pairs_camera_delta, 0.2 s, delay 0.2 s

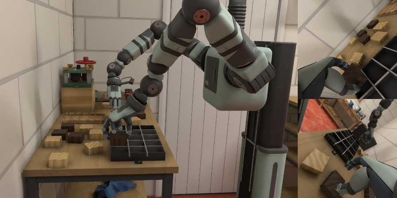R -142 56 1299, -4 98 21, 12 21 -97, 51, tips 12 8 105, 20 72 106, 5 72 105, -8 34 55. L -100 119 955, -6 94 33, 99 2 13, 47, tips 13 -9 105, 20 -69 105, 6 -69 105, -8 -36 47. Base. Camera 404, 3 -98 -22

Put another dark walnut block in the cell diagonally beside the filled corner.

R: position x=-9 y=+12 z=+14 rotation rx=+0.7 ry=+0.0 rz=-0.1 grip=+19 thumb thumb_x=+0 thumb_y=-10 thumb_z=+0 index index_x=+0 index_y=+9 index_z=+0 middle middle_x=+0 middle_y=+9 middle_z=+0 ring ring_x=+0 ring_y=+0 ring_z=+1 | L: position x=+9 y=+14 z=+2 rotation rx=+0.0 ry=+0.2 rz=-0.3 grip=-15 thumb thumb_x=+1 thumb_y=-15 thumb_z=-1 index index_x=-1 index_y=+7 index_z=-1 middle middle_x=+0 middle_y=+8 middle_z=-1 ring ring_x=+0 ring_y=+0 ring_z=+0 | base forward=+0 left=+0 turn_left=+0.0
